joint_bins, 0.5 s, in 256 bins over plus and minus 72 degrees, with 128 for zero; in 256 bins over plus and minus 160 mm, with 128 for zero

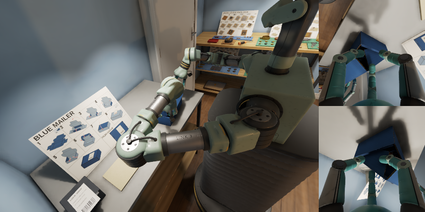R joints 65 43 -54 118 104 -100 -28, 514 -128 122, 33 41 -85, -59 79 15, 41, tips 0 -28 147, 25 15 146, -26 15 147. L joints 86 42 -78 136 106 -107 20, 438 119 136, 38 -20 -90, 28 95 -9, 39, tips 0 28 146, 24 -15 146, -24 -13 146. Torso joints 343. Base. Camera 94 582 677, 48 -59 -65, -84 -53 -13

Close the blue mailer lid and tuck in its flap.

128 128 128 128 128 128 128 45 128 128 128 128 128 128 129 127 128 142 101 115 123 144 124 147 71 128 128 128 128 129 128 128 128 128 128 128 128 128
